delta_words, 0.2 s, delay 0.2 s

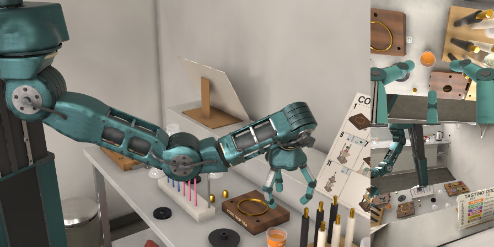R 233 564 928, 4 100 1, 13 0 -99, 71, tips 0 -44 152, 38 22 152, -38 22 152. Base. Camera 736, -1 36 93, 100 3 0

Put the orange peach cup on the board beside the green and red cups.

R left 14 down 81 away 4 ccw 1 tipleft 2 close 1t500500500i500500500m500500500 B500500500
